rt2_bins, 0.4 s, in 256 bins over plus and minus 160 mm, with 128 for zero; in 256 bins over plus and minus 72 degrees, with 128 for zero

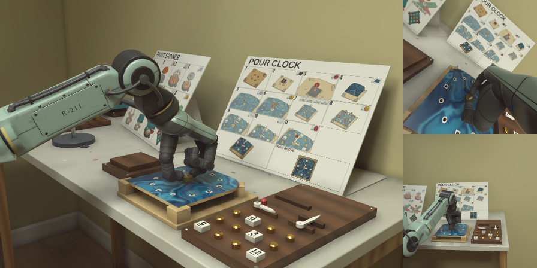R 617 107 860, 0 1 -100, 94 35 0, 7, tips 23 38 128, 24 75 130, 8 53 78, -13 50 70. Camera 396 -686 1164, 29 93 -24, 95 -30 0

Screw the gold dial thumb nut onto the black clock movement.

0 126 127 128 128 128 79 255 128 128 128 128 128 128 128 128 127 128 129 126
